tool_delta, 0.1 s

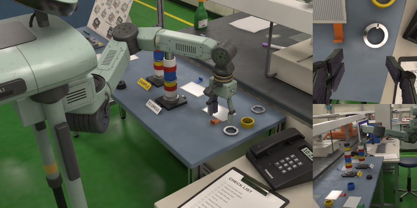R 193 761 1108, 0 100 0, 63 0 -78, 72. Base. Camera 843, -3 53 84, 100 6 0

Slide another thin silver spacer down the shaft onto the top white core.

R527520514500502501500 B500500500
